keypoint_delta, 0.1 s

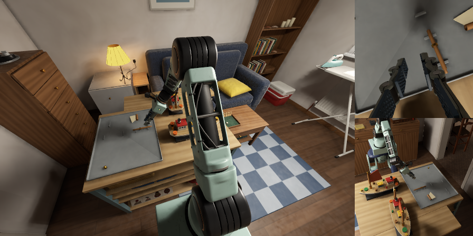R -194 563 538, -58 81 -10, -17 0 99, 27. Base. Head -16 45. Camera 1533, 0 71 71, 100 0 0

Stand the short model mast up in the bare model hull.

R472537530496494490490493489 B500500500
